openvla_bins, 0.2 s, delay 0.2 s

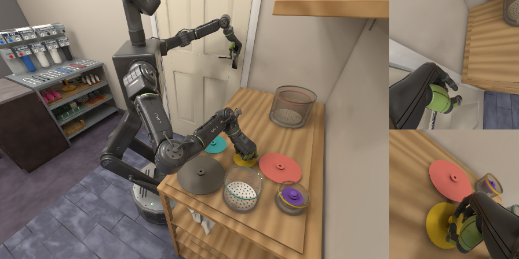R 225 127 804, 5 78 62, 81 33 -48, 5, tips 18 33 106, 18 61 108, 7 45 63, -10 43 56, -22 41 51. L 264 -498 1219, -14 79 60, -99 -5 -16, 3, tips 15 -33 124, 16 -60 126, 7 -43 74, -10 -40 66, -21 -39 60. Base. Camera 635, -3 -78 -62

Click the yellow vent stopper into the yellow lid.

128 130 130 128 128 128 6 128 128 128 128 128 128 128 128 128 128 127 129 128 128 129 128 128 128 128 128 128 10 128 128 128 128 128 128 128 128 128 128 128 128 128 128 128 128 128 128
